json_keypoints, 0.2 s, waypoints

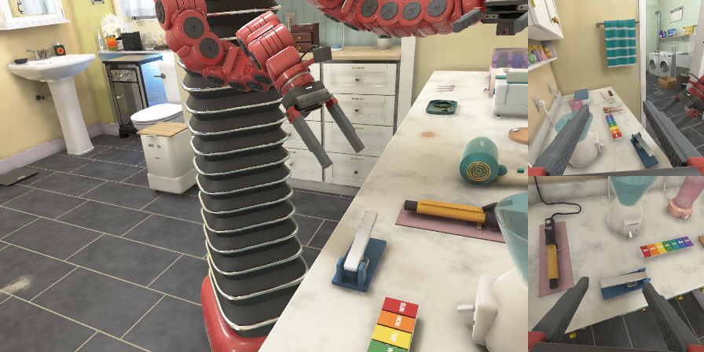R 618 18 185, 63 28 -73, 40 -91 0, 80. L 661 259 375, 48 -87 -12, -88 -48 -1, 80. Camera 1224 -300 457, -88 25 -41, 31 95 -8
{"right": {"points": [542.1, -15.7, 272.5, 597.4, 63.3, 185.3, 637.7, -28.2, 185.3]}, "left": {"points": [603.7, 363.1, 389.0, 617.1, 234.6, 374.6, 704.8, 282.5, 375.6]}}

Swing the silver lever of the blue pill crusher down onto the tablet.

{"done": true}
